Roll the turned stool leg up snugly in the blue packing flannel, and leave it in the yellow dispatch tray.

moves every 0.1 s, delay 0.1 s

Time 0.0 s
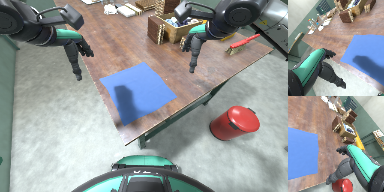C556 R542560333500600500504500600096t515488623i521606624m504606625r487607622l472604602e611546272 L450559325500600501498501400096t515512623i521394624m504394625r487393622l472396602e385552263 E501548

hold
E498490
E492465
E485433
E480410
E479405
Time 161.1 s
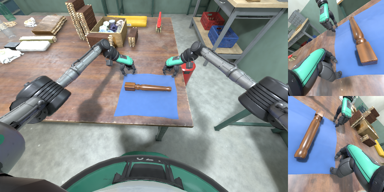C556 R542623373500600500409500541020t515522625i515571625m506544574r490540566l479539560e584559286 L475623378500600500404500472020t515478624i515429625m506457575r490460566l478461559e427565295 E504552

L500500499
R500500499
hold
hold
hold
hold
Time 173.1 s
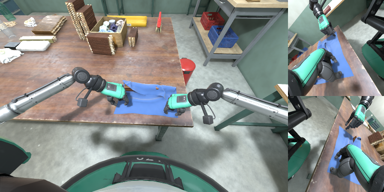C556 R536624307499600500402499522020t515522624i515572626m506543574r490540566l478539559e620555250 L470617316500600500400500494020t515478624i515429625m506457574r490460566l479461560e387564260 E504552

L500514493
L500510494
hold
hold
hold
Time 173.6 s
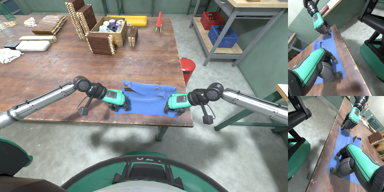C556 R536624307499600500402499522020t515522624i515572626m506543574r490540566l478539559e620555249 L470623312500600500400500494020t515478624i515429625m506457574r490460566l479461560e386564257 E504552

R500500500 L499501500
R501501500500500499500 L499501498
R501502500 L500502498
R500502500 L500502499
R500502500 L500502500
R500502500 L500502500
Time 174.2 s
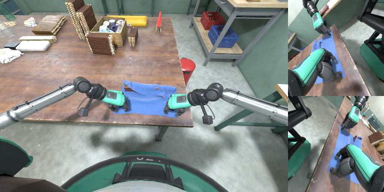C556 R537624307500600500402500522020t515522624i515572626m506543574r490540566l478539559e620555250 L469624312500600500400500494020t515478624i515429625m506457574r490460566l479461560e386564257 E504552

R500502500 L500502500
R500502500 L500502500
R500502499
hold
hold
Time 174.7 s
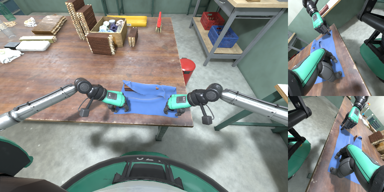C556 R537625307500600500402500522020t515522624i515571626m506543574r490540566l478539559e620556250 L469625312500600500400500494020t515478624i515429625m506457574r490460566l479461560e386565257 E504552

Rt500501500 L500500500
Ri500499499 L500501500
hold
L500502500
Lt500494499i500505499m500500499r500500499l500500499
Lt501489498i501510498m500500497r500500497l500500497
L500502500500501500500t501487498i501512498
Lt501492499i501507499m500500497r500500497l501500497
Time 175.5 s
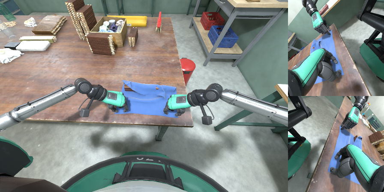C556 R537625307500600500402500522020t515522624i515571625m506543574r490540566l478539559e620556250 L469626312500600500400500494010t516471623i516435624m506457572r490460564l479461558e386565257 E504552

L500501500500500500500t500498500i500502500m500500497r500500497
Rt501501500 Lt499502501i499498501m500500497l501499498
Lt499503501m500500497r500499497l500500498
Lt499503501i499497501m500499498r500499499l500499499
Ri500501501 L500501500m500499501r500499500
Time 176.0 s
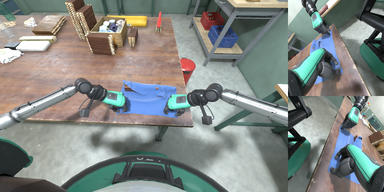C556 R537625307500600500402500522020t515522624i515571625m506543574r490540566l478539559e620556250 L469626312500600500400500495004t516467623i516439624m506457567r490459560l479460554e386565257 E504552

Lt500503501m500500503r500500502l500500502
L500502500m500500503r500500503
R500502500 Lt500503501i500497501m500500503l500501502
Lr500500502l500501502
Rt501501501 Lm500500502
Li499498501r500500501
Ri499500499 Lm500500501r500500501
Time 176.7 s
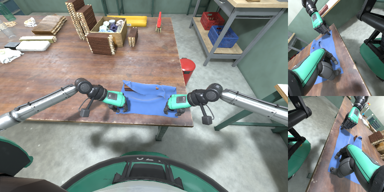C556 R537625307500600500402500522020t515522625i515571626m506543574r490540566l478539559e620556250 L469626312500600500400500495007t515469623i516437624m507456571r490459563l478461558e386565257 E504552

R498502500t500506500i499494500 L501502500t500498500i500502500
R496502501t500507499i500495500 L504502501t501492498i501508498m500500499r500500499l501499499
R494502501t500508499i500495500 L506502501t501486496i502513496m500500497r500500497l501499497
R494502501t500507500i501494500 L505502501t501487496i502512496m500500497
R495501501t500505500i500494500 L504501500m500500497r500500497l500500498
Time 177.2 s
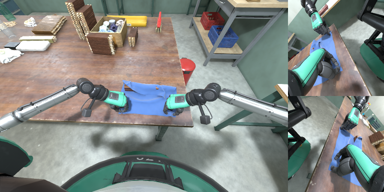C556 R535625308501600500402501522011t515528625i515566626m506543574r490540566l478539559e619556251 L471626312500600500400500495000t516461622i517446622m507456570r490459562l479460556e387566257 E504552

R496502501t500505500i500494500 L504501500t501492498i501507498m500500497r500500497l500500498
R497502501t500506500i500494500 L504501500t501491497i501508497m500500497l500499498
R497502501i501494500 L504502500i501509497m500500497r500499497l500499498
R497502501t501507500i501494500 L504502500t501490497m500500497l500499498
R497502500t501507499i501494499 L503502500
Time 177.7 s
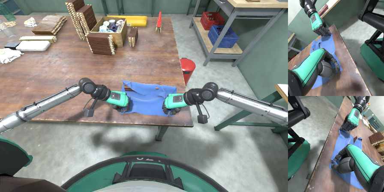C556 R533625308500600500402500522000t515535625i516556626m506543574r490540566l478539559e618558252 L473626312500600500400500495000t516461622i517446623m507456565r490459558l478459552e388567258 E504552

R497502500t501507499i501494499 L502502500t501489497i502510497m500499498r499499499l500499499
Rt500508499i501494498 L502502500i502510496
Rt501503499 Lt501488496r500499499
Rt500505498i500497499 Li502511496r500499499
Rt501511496i501491497m500500499r500500499l500500499 L500502500
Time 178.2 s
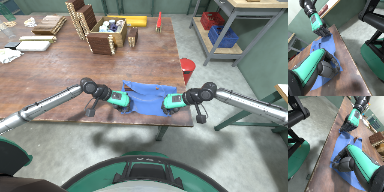C556 R532625308500600500402500522000t515538625i517553626m506543574r490540566l478539559e618558253 L474626312500600500400500495000t516461623i517446624m507455563r490458556l478458551e389568259 E504552

Rt502518494i503485494m500500497r500500497l501500497 L500501500
Rt502521492i503481492
Rt502521492m500500497r500500497l501501497 Lt500487495i501512495
Rm500500497r500500497
R500501500m500500497l500500498
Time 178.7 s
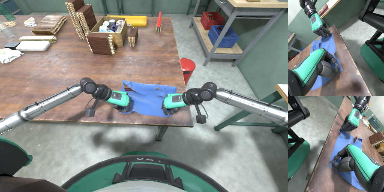C556 R532625308500600500402500522000t515539625i520552626m506543571r490540562l479540556e618558252 L474626312500600500400500495000t516461623i517446624m507455563r490457556l478458551e389568259 E504552

Rm500500497r500500497l500500498
Rm500500497l500500498
Rm500500497r500501497l500501498
R500500500m500500497l500501498
R500491502499500500500m500500497r500501498 L500492503
R500479505m500501498r500501498l500501499 L500480506499500500500
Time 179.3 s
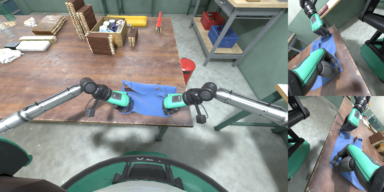C556 R532625308500600500402500522000t513541624i521552626m506543565r490541558l478541552e617558252 L474626312500600500400500495000t516461623i517446624m507455563r490457556l478458551e389568258 E504552

R501472507499500500500l500501499 L500471507
R501472507m500501499r500501499 L500471506499500500500
R500481505499500500500r500501499 L500480505
R500492502
hold
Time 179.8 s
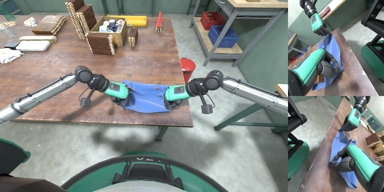C556 R532613311500600498402500522000t512542624i521552626m506545563r490542556l478542551e618555254 L474614315500600499400500495000t516461623i517446624m507455563r490457556l478458551e389565262 E504552

R500500500
hold
R500498501 L500499501
R500493505 L500494504499500500500
R501487510 L501487509
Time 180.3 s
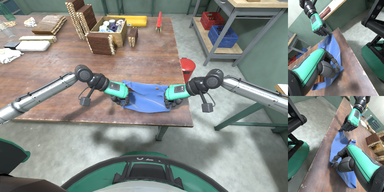C556 R532612311500600498402501522000t512542624i521552626m506545563r490543556l478542551e618555254 L474614315500600499400500495000t516461623i517446624m507455563r490457556l478458551e389565262 E504552

R502477518499500500500 L502478517499500501500
R502470526 L502472524498501501500
R502469533498499500500 L502471531
R502472538 L503474535498500500500
R503478543498500500500e482495529 L504480540498500500500
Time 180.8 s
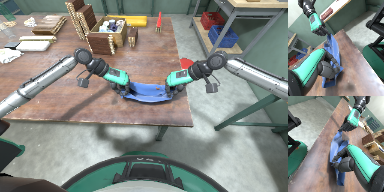C556 R533600322500600496402501522000t512542624i521551626m506545563r490543556l478542551e615553262 L475602326499600496400499495000t516461623i517446624m507455563r490457556l478458551e394565271 E504552

R503485546498501500500 L504487543498500500500
R503495548498500500500 L504495545498500500500
R503504548498500500500 L504504545498500500500
R503513546498500500500 L505513543498500501500
R503521542 L504521539498500501500
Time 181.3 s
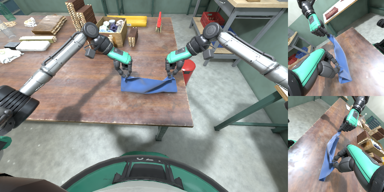C556 R535595347499600491402501522000t511542624i521551626m506545563r490543556l478542551e602553278 L477597349499600491400499495000t516461623i517446624m507455563r490457556l478458551e409564287 E504552

R502529535499500499500 L503528533498500500500
R502533528498500499500 L503533526498500500500
R501534519 L502533518499500500500
R501530511500501500500 L501529510
R501522505 L501521504500500500500
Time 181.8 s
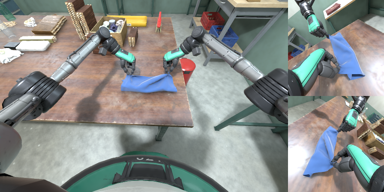C556 R536610363499599486402502521000t511542624i521551626m506545563r490543556l478542551e584554289 L479611365499599486400498496000t516461623i517446624m507455563r490457556l478458551e427562296 E504552

R501513502 L501513501
R500507500 L500505501
hold
R500500500 L500500500
hold
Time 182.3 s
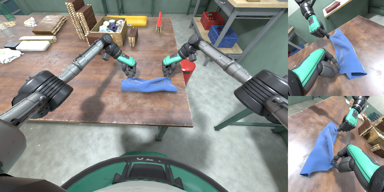C556 R536617365499599487402502522000t511542624i521551626m506545563r490543556l478542551e580556290 L479617367499599486400498496000t516461623i517446624m507455563r490457556l478458551e430562297 E504552

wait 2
Rt505513495i499486494m500500501r499500501l500500501 Lt501490497i501508497m500500501r500500501
R500499501t504499499i497500498m500499505r500498503l501499504 Lt500502500i500497500m500500504r500500503l501502503
Rt504485501i495515500m500501508r500498505l501498506 Lt499513501i498486501m499501509r500502508l501502506
Rt504481501i495520500m500499509r500498508l501498506 Lt499517501i498484501m499501509r500502505l501502507
Rt503482501i497518500m500499507 Li499487501r500501503
Rt501492500i499508500m500500502r500500504l500499502 L500499500r500500502l500501502
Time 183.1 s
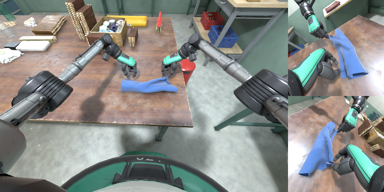C556 R536616365499599487402502522009t515530624i516564625m507544571r490540562l479540557e579556290 L479618366499599486400498496011t515471624i516434625m506456571r490459562l479460557e430562297 E504552

Rt500498500m500500501l500500502 Lm500500502r500500502l500500501
Lm500500501r500500502l500500501
Ri500499500 L500500500r500500502
R500500500 L500500501
R500499501 L500499502
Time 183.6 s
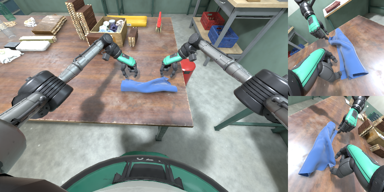C556 R536616365499599487402502522020t515522624i515572625m507543574r490540566l479539560e579556290 L479618367499599486400498496020t515478624i516428625m506457574r490459566l479461560e430562297 E504552

R500499503 L500499502
R501497507 L501497506
R501495512 L501495512
R501487513 L501488513
R500479510 L501479509
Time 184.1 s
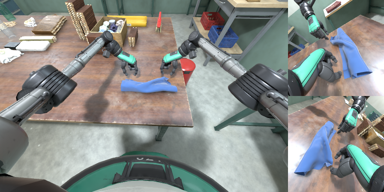C556 R537615369499599486402502522020t515522624i515571625m507543574r490540566l479539560e575554292 L479616370499599486400498495020t515478624i516428625m506457574r490459566l479461560e434559300 E504552

R501475505 L500475505
R500478501 L500478502
R500485500 L500485500
hold
hold
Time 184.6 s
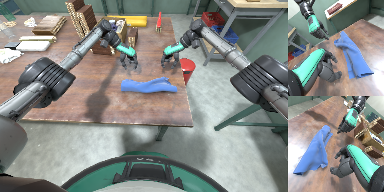C556 R537605371499599487402502522020t515522624i515571625m507543574r490540566l479539560e574549295 L479606373499599486400498495020t515478624i516428625m506457574r490459566l479461560e435555302 E504552

R500500500
Rt500499500i500502500m500500501
Rt500491502i501511502m499501513r500499505l500499501
Rt500479501i500523501m498516536r499500526l501498516
Rt500473499i503525499m496547546r497531552l499512540
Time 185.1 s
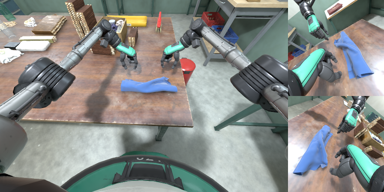C556 R537605371499599487402502522030t515516626i516580627m506543584r490539570l479538561e574549294 L479606372499599486400498495020t515478624i516428625m506457574r490459566l479461560e435555302 E504552

Rt500476497i503518498m498558534r498560547l494546544
Rt500485497i505512497m500543512r499557524l492565522
Rr500532503l495546502
Rm501507499r500514498l499521494
Rr500508499l500507496
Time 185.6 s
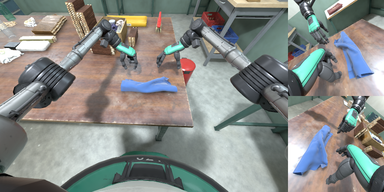C556 R537605371499599487402502522096t515488623i521602625m504604625r488600623l472599605e574549294 L479606372499599486400498495020t515478624i516428625m506457574r490459566l479461560e435555302 E504552

Rt500508501i500499500m500497500r500499499l500498501 L499499499
R497500498500503499500t500510502i500494500m500490500r500490500l500495502e508499498 L493496496500497501500
R494500495499508498500t500509501i500492499m500488500r500488500l500495502 L486493491501494501500
R489500491499514498500t500506500i500493499m500495500r500495500l500496502 L475487484502491501500e453513479
R484500488500520498500t500505500i500499499m500495500r500496500 L466482477503487501500
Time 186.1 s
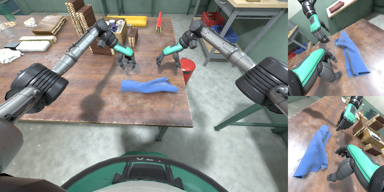C556 R535605370500599486405504530081t515498624i521593626m504595625r488594622l473593608e577549293 L475604370498599487401497490020t515478624i516428625m506457574r490459566l479461560e429557299 E504552

R481500486500523497500t500502500i500499500m500498500r500498500 L460479473503485500500
R480500485500525497500t500508501i500496500m500496500 L458478471503484500500
R479500485500526497500t500502500i500499500m500499500 L458479470503484501500
R480500486499526497500t500499500 L459479470502484501500
R480500486499525497500 L459478471502484501500
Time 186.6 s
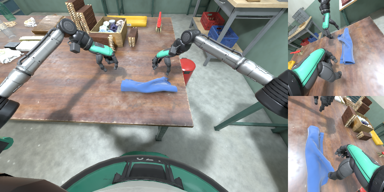C556 R525605363500599487427509568071t515505625i521590625m504591625r488592622l472593608e591553286 L454593355500600494408498462020t515478624i516428625m506457574r490459566l479461560e399560280 E504552

R479500486500525497500t500499500 L459478472502484501500e458471455
R479500486500526497500 L461480472502484501500
R480500486499526496500 L464482474502486501500
R480499487500526496500 L474486481502490501500
R481500487500526496500e483500508 L484490488501493500500
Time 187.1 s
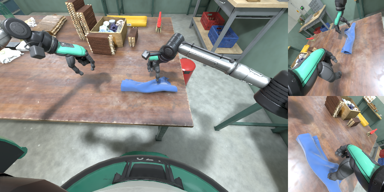C556 R514605356499599486467513594074t515503625i521591625m504592625r488592622l472593608e590553287 L434582341499600500422499438020t515478624i516428625m506457574r490459566l479461560e377544256 E504552

R481501488500524497500 L492495494
R482500489500522497500
R487500491499517497500
R491499494499511498500
R496500497500505499500
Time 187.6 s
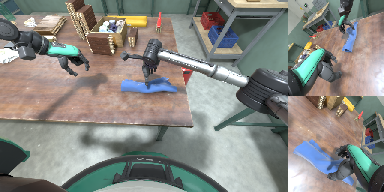C556 R505605350499599486506514599074t515503625i521591625m504592625r488592622l472593608e580555290 L431580339500600500425500434020t515478624i516428625m506457574r490459566l479461560e374535250 E504552

hold
hold
hold
R500505500
R500511500
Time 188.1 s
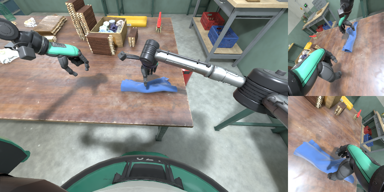C556 R504605350499599486509514599074t515503625i521591625m504592625r488592622l472593608e578555291 L431580339500600500425500434020t515478624i516428625m506457574r490459566l479461560e374535250 E504552

R499518499
R499523499499499501500
R500525499
R500524500e499506498
R500521500
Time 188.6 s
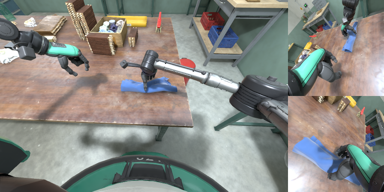C556 R504617350499599485508515599074t515503625i521591625m504592625r488592622l472593608e577559289 L431580339500600500425500434020t515478624i516428625m506457574r490459566l479461560e374535250 E504552

R500516500
R500512499
R501508500
R500504500
hold
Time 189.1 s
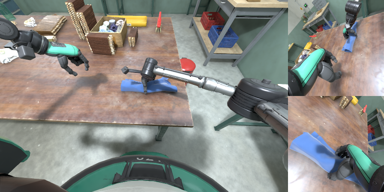C556 R504623350499599486508514599073t515503625i521591625m504591625r488592622l472593608e576561289 L431580339500600500425500434020t515478624i516428625m506457574r490459566l479461560e374535250 E504552

hold
Rt500502500i500497500m500497500r500497500l500497501
Rt500504500i500495500m500495500r500495500l500495501
Ri500495500r500495500
Rt500504500i500495500m500495501r500495500l500494500
Ri500495500m500495500r500495500l500494500
Rt500503500i500495500m500495500r500495500l500494500
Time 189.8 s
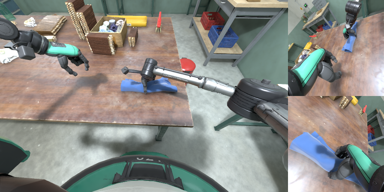C556 R504624350499599486508514599064t515507625i521586625m504586625r488586622l472586609e576561289 L431580339500600500425500434020t515478624i516428625m506457574r490459566l479461560e374535250 E504552

Rt500504500i500495500m500495500r500495500l500494500
Ri500495500m500495500r500495500l500494500
Rt500504500i500495500m500495500r500495500l500494500
Rt500504500i501495500m500495500r500495500l500494500
Rt500504500i501495500m500495500r500495500l500494500
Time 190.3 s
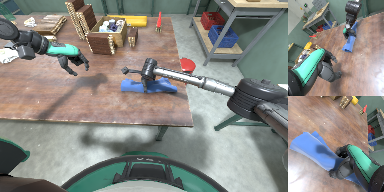C556 R504624350499599485508515599051t515512625i520578625m504577625r488578622l472576609e576561288 L431580339500600500425500434020t515478624i516428625m506457574r490459566l479461560e374535250 E504552

Rt500505500i500495500m500495500r500495500l500495500
Rt500505500i500495500m500495500r500495500l500495500
Rt500505500i500495500m500495500r500495500l500495500
Rt500506500i500495500m500495500r500495500l500495500
Rt500506500i500495500m500495500r500495500l500495500
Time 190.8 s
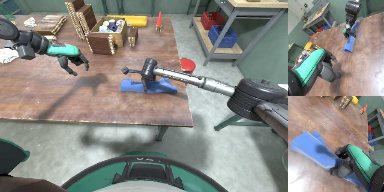C556 R504624350499599485508515599037t515518625i521570625m504570625r488570622l472567609e576561288 L431580339500600500425500434020t515478624i516428625m506457574r490459566l479461560e374535250 E504552

Rt500507500i500494500m500495500r500494500l500495500
Rt500503500i500494500m500494500r500494500l500495500
Rt500503499i500493499m500494499r500494499l500495500
Ri500491499m500493499r500493499l501495500
Rm500493499r500493499l501495500
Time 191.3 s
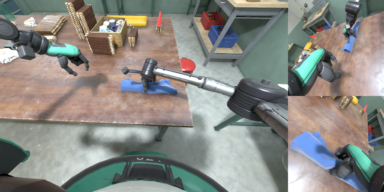C556 R504624350499599485508515599035t516515625i521566626m504565626r488564622l472559609e576561288 L431580339500600500425500434020t515478624i516428625m506457574r490459566l479461560e374535250 E504552

Ri500497499m500493499l500495500
Rt499506499m500493499r500494499l500495500
Rm500493499r500494499l500495500
Rt499512499i499495499m500497498r500496500l500502500
Rt500524496i499490497m500495496l500504500
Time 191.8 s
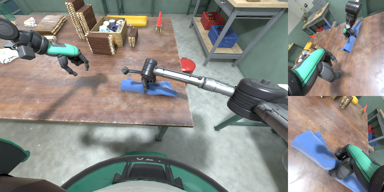C556 R504624350499599485508515599034t517512625i521563626m504559627r487557622l472552609e576561288 L431580339500600500425500434020t515478624i516428625m506457574r490459566l479461560e374535250 E504552

Rt501534493i499485495m500492496
Rt501536491i499483494m501490496
Ri499482494r501497499
Rt501535491m501489496r501496498l500499500
Ri500481494m500488495r501493497
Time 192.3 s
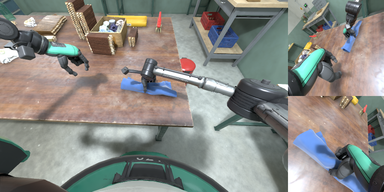C556 R504624350499599485508515599030t517517624i520564626m504560626r487558623l472556609e576561288 L431580339500600500425500434020t515478624i516428625m506457574r490459566l479461560e374535250 E504552

Rt500534491i500480494l500498500
Rm501488495
Rt500535490i500479493m501488495l501498500
Rm501487495
R500498499
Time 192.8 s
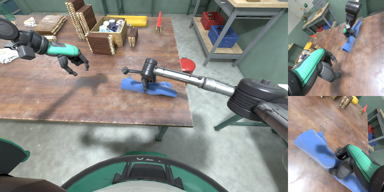C556 R504624350499599485508515599029t518517625i521563627m504560627r487557623l472554610e576561288 L431580339500600500425500434020t515478624i516428625m506457574r490459566l479461560e374535250 E504552

R500495499l500498499
R500490500t500537490i498479493
R500484500
R501479500i497478492m501487494
R503472501499500500500l500498500
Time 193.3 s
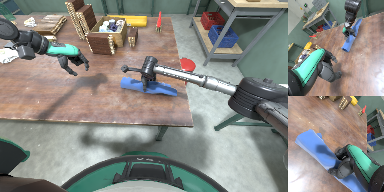C556 R504620350499599486508515599029t519516625i523563627m504559627r487556622l472553609e577560289 L431580339500600500425500434020t515478624i516428625m506457574r490459566l479461560e374535250 E504552

R506467503496500500500
R512467507492500500500e503482506
R517468511487501501500e502480507
R524468515483501501500 L500500500
R527470517480501501500
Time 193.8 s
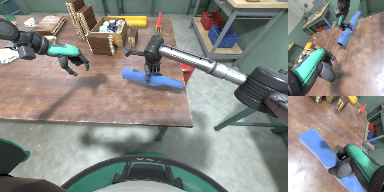C556 R509604352498597474508526596029t520517625i519563627m504559627r487556622l472552609e579553292 L431580339500600500425500434020t515478624i516428625m506457574r490459566l479461560e374535250 E504552

R526474517481501502500
R522479514483501502500
R515485509488500501500
R509490505493500500500
R505495502
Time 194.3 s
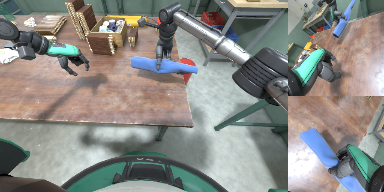C556 R521592358494583445508555583028t520517625i519563627m504558627r487555622l472552609e573544296 L431580339500600500425500434020t515478624i516428625m506457574r490459566l479461560e374535250 E504552

hold
hold
hold
hold
hold
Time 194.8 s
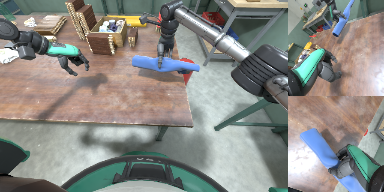C556 R522591359494582443508557582028t520518625i519563627m504558627r487555622l472552609e572543296 L431580339500600500425500434020t515478624i516428625m506457574r490459566l479461560e374535250 E504552

hold
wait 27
B500502501
B500504503
B500505504
B501506505
